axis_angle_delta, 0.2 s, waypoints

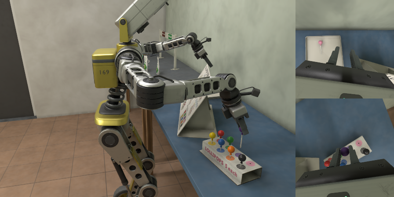R 480 -396 158, 42 0 -91, 0 -100 0, 25. L 549 322 233, 59 -12 -80, -13 -99 6, 34. Base. Camera 98 -1196 610, 3 93 -36, 100 -4 -2

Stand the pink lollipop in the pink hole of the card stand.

right position: -0.3 -0.9 -1.8; rotation: -0.04 0.59 -0.81 0.3; gripper: 2.1
left position: 0.1 4.3 -4.5; rotation: 0.17 0.46 0.87 8.0
base: 0.0 0.0 0.0
